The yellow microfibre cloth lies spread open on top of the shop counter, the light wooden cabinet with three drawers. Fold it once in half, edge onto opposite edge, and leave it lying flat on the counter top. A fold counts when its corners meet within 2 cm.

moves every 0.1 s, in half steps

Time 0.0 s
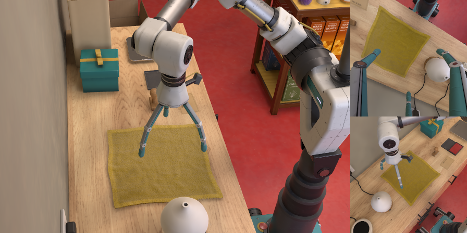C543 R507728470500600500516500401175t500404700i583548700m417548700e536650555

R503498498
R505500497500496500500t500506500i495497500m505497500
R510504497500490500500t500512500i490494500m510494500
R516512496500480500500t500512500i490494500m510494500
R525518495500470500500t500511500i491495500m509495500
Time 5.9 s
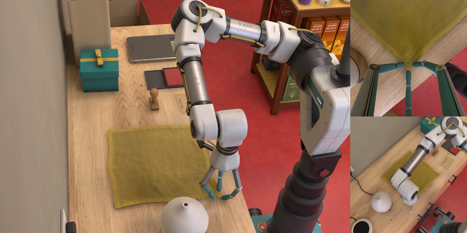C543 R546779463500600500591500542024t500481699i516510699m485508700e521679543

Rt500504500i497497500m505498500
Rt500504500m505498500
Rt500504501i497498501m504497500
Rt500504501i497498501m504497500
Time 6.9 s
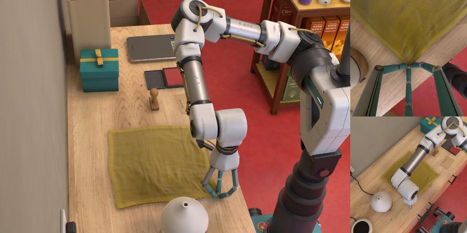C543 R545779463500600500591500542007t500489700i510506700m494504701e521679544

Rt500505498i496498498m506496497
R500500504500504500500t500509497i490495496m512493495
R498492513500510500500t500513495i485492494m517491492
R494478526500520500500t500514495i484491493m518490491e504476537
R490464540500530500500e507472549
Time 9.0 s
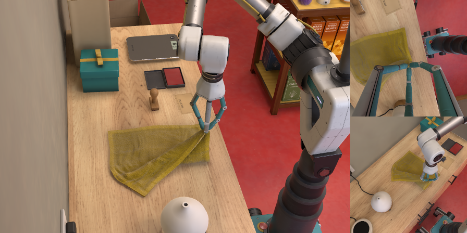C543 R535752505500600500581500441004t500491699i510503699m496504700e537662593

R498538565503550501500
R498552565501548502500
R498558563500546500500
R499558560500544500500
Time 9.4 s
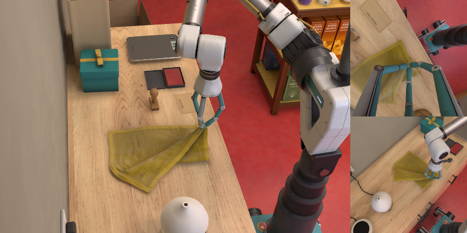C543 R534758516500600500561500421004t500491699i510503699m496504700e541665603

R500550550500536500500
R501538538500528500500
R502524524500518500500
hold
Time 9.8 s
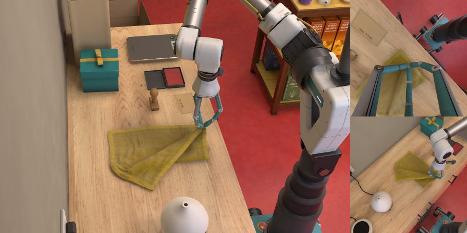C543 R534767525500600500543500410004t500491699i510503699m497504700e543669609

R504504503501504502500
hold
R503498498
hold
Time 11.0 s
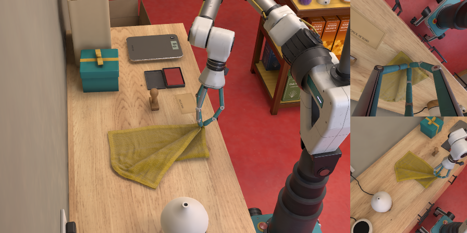C543 R534770529486596476543484411004t500491699i510503699m496504700e562688635

R509530525463500523500
R511530524464502522500
R508526523470502519500
R505518513480500513500
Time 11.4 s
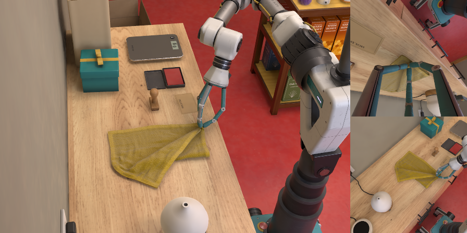C543 R534774533473585455546470416004t500491699i510503699m496504700e585708648

R503508505
R502502499497500502500
hold
hold
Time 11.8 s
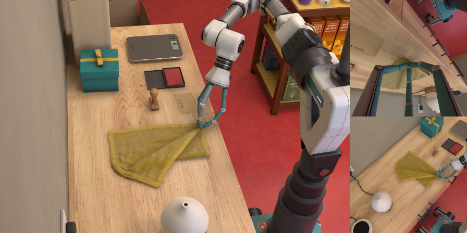C543 R534776534471582451547467418004t500491699i510503699m496504700e592713649

hold
Rt500508497i488496495m512491494
Rt500498499i498502498m499499497
Rt500489500i507507500m487505499
Rt500487501i509508501m484507500
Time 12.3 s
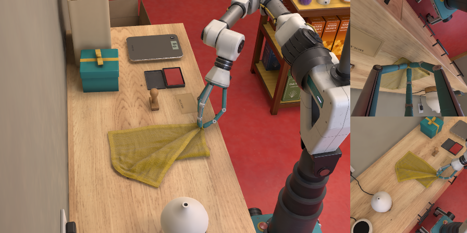C543 R534776534471582451546467418010t500487699i511505698m493505699e592713649

Rt500489501i510507501m486507501
Rt500496500i504503500m494503500
Rm499501500
Rt500501500
R504486500
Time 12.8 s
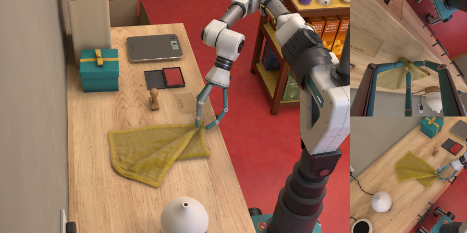C543 R534776534471582451546467418033t500477699i520512699m480512700e592713650

R506472503
R506450503503496501500
R504430500504492500500
R491432480512484500500
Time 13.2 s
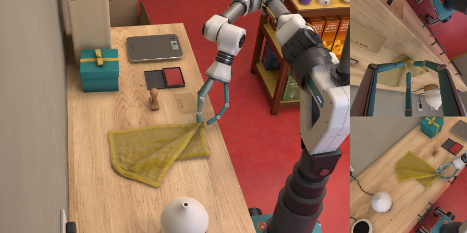C543 R535771535471582451547468418033t500478700i520512699m480512700e593713650

R477448455520476498500
R464470431524468498500
R456484417528464496500
R456490412528464496500
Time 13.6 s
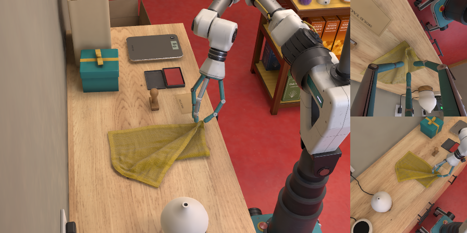C543 R530763527480588458560477423033t500478700i520512699m480512700e571696641

R458492411529464498500
R458494411529464498500
R458494411529462498500
R457494410526462497500
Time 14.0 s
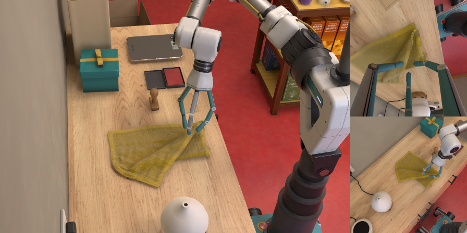C543 R524763514489595470574487434033t500478700i520512699m480512700e547681621

R457494410526462497500
R457496410526464497500
R458496411527464499500
R458496411529464498500
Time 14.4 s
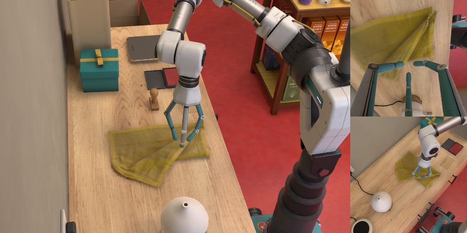C543 R517763502496598481585494448033t500478700i520512699m480512700e533675598

R457496410527462499500e447482355
R453504407524460498500
R447514404519458501500
R444524408512460500500
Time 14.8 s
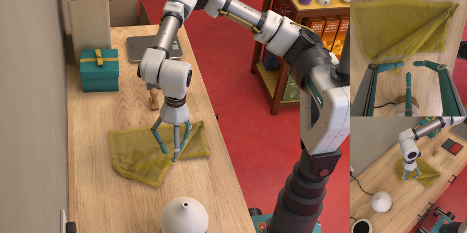C543 R509764486500600497595499470033t500478700i520512699m480512700e524674574

R443528415505464502500
R450528431503470501500
R460524449501476502500
R474516466
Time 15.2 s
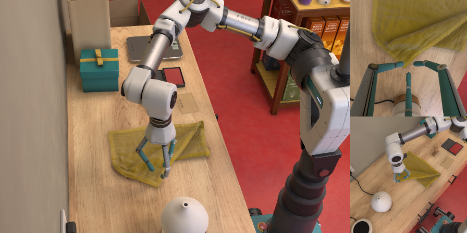C543 R500768474501600501599499488033t500478700i520512699m480512700e520679559

R488506482499492503500
hold
R503498496
hold
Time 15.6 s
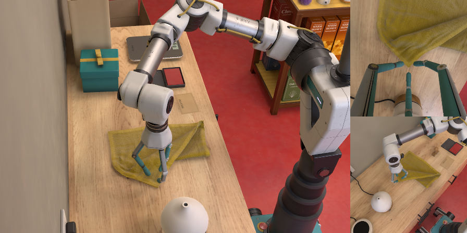C543 R498769472500600500600500492033t500478700i520512699m480512700e520680557

hold
R503510496
R503522496
R503538496500502500500
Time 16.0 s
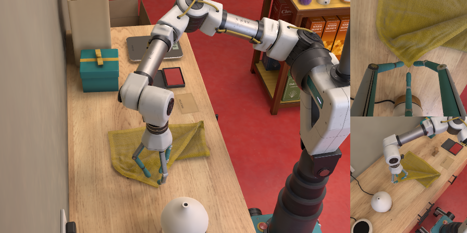C543 R498772472500600500600500491033t500478700i520512699m480512700e519681557

R503546496
R503546496
R503540496
R503526496
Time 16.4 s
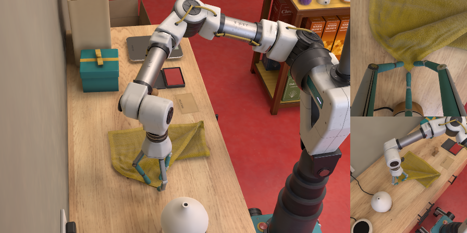C543 R498779471500600500600500491033t500478700i520512699m480512700e518685556

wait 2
Ri500499501
hold
Rt500499500
Rt500504500i496498500m505497499
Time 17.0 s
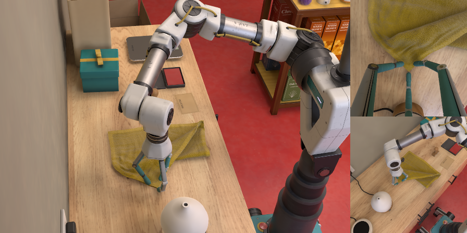C543 R498779471500600500600500491032t500478699i520511699m480512700e518685555

R502504499m505497500
R500504500t500504500i496498500
Rt500504500i496498500m504498500
Rt500504501m505497500
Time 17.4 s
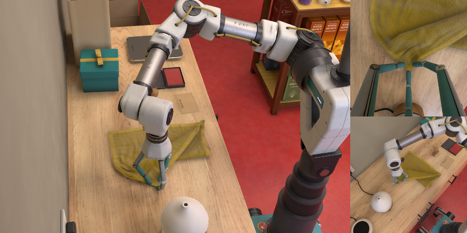C543 R498779471500600500600500491021t500483699i515510699m486508700e518685555

Rt500504501i497497501
Rt500505500i497498501m504497500
R504504500t500506500i497497501m505497500
Rt500506500i496497500
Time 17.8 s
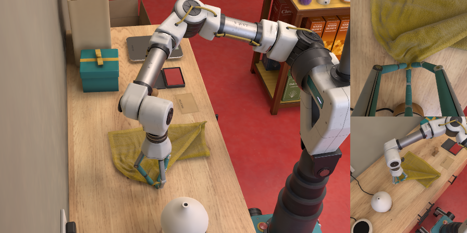C543 R498779472500600500600500491011t500488700i513507700m492505700e518685556

Rt500505500i495497500m505497500
Rt500506500i495497500m505496500
Rt500501499m506496499
Rt500501499i495497499m507495498
Ri494496499m503497498
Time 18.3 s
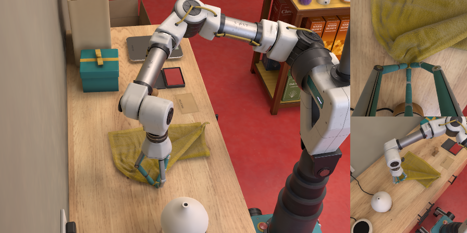C543 R498779472500600500600500491008t500489700i510505700m494504701e518685556

R500504500t500506499i494497498m507495497
R494496510500498500500t500510497i489494496m512493495
R487484521500494500500t500514495i485492493m517490492
R476466539500486500500
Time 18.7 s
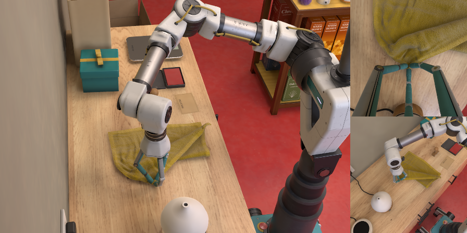C543 R496778474500600500600500492004t500491699i508504699m494504700e518685557

R466446553500482500500
R456430565500476500500
R451424573500474500500
R449422577500472500500e516476562
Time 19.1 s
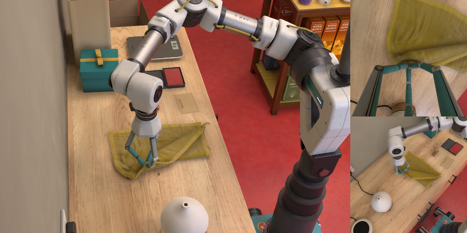C543 R489768484500600500600500506004t500491699i508505699m494504700e520682566

R448422579500472500500
R445428583500472500500
R441442588502470499500
R440476590503468501500
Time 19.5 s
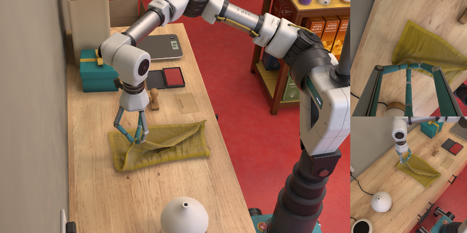C543 R480757498500600499598500522004t500491699i508505699m494504700e522679576

R439510589503468501500
R446542580501472502500
R454558569500476500500
R466556553501482502500
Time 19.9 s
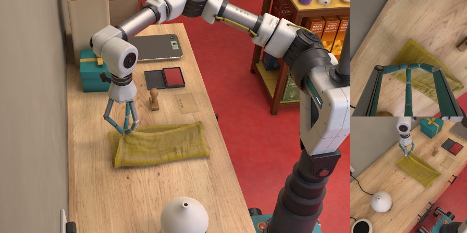C543 R471763511500600500593500537004t500491699i508505699m494504700e523683583

R476546539501486502500
R487526521
R496512509
hold
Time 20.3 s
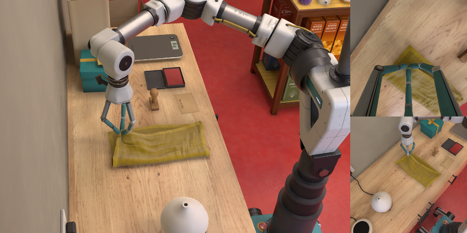C543 R468768515500600500591500541004t500491699i507505699m494504700e523687585

hold
R502498499
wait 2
R498498505491500496500
R495500516479500491500
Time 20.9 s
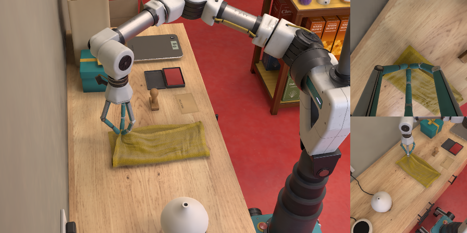C543 R468768515501600498591500541004t500491699i507505699m494504700e523687586

R491502525469500485500e510542551
R490506531462500482500e512550555
R488512527460500481500e512558550
R488518523458500482500e512564546
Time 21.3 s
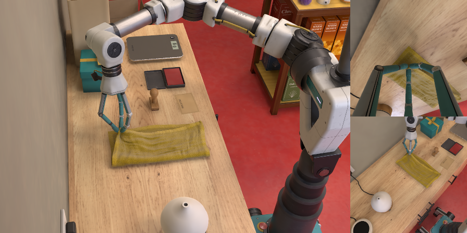C543 R466770519511597478591499541004t500491699i507505699m493504700e525694594

R488526520459500484500
R489528517459500484500
R489528517461500483500
R489528517461500483500
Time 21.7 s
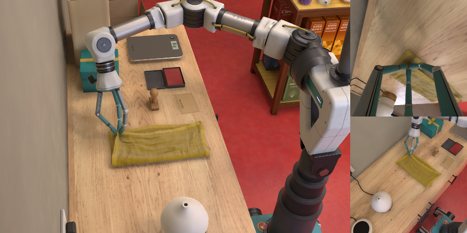C543 R465774521520588457591500541004t500491699i507505699m493504700e526705600

R492520514470500487500
hold
R501502502
hold
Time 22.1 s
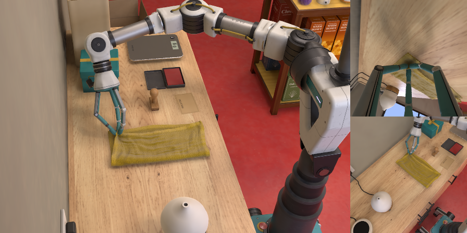C543 R464776522524582448591500541004t500491699i507505698m493504701e527711601

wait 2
Rt500511496i489493495
Rt500503498i496497498m507496496
Rt500491500i508504500m493504498
Rt500485500i514507501m486508499
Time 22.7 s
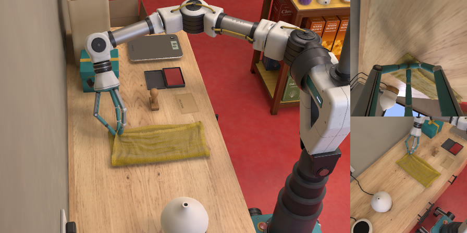C543 R464776522524582448591500541007t500489699i508505698m492505700e527711601

Rt500485501i514508502m485509500
Rt500492501i508505501m491505501
Rt500498500i502501500
Rt500501500
R502494499
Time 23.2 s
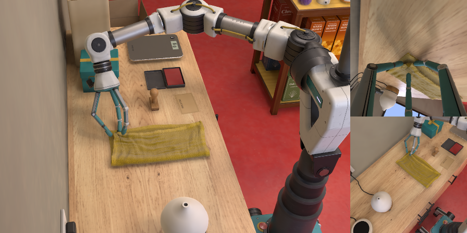C543 R464776522524582448591500541037t500475700i521512699m478512700e527711601

R501480502
R499460507
R501436513503502501500
R507420517507508501500
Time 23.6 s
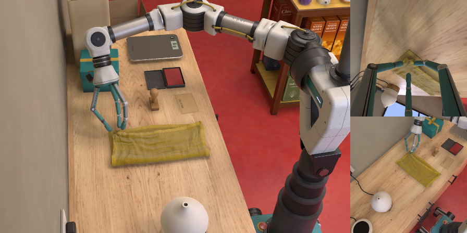C543 R463770523523582448591500541036t500476700i521512699m478512700e527709602

R525420511516518500500
R544430505523528501500
R558444497528534501500
R563454495530536501500e531440535
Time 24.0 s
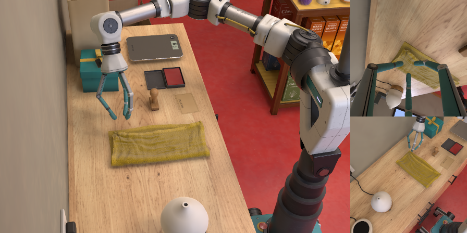C543 R468760525517587454596497529036t500476700i521512699m478512700e531701608

R564460492530536501500e528438526
R565460489530538500500e524440519
R565460489530538500500e519448510
R565462489531538499500e512448498
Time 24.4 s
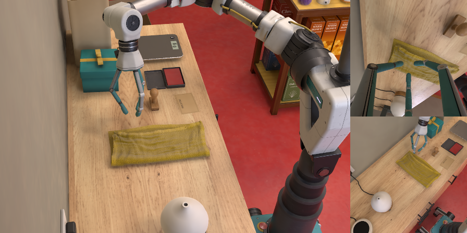C543 R479754525507595469600494504036t500476700i521512699m478512700e536691611

R563462490532536500500
R563462490532536500500
R563462490530536501500
R559464490530536500500
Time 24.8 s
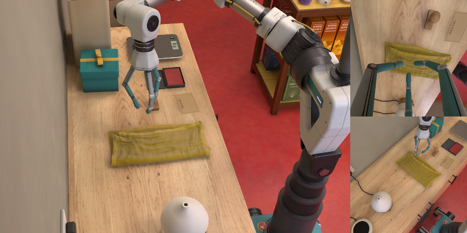C543 R488748524502599485598496483036t500476700i521512699m478512700e537681609

R552468491528534501500
R546472493523528501500
R537478493519522501500
R528484496513516499500
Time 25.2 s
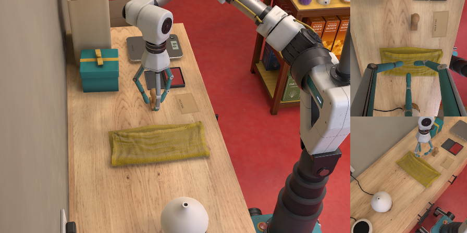C543 R495744524500600497595499469036t500476700i521512699m478512700e537674605

hold
hold
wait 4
R503496496
hold
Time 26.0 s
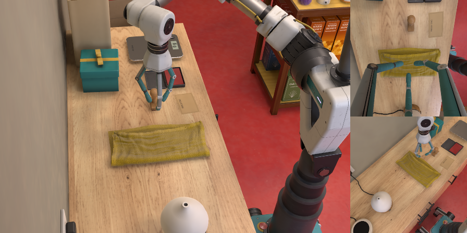C543 R496743524500600500594500465036t500476700i521512699m478512700e537672603

hold
hold
R491506496500502500500m501499500
R478516494500506500500
R458532491500510500500m501500500
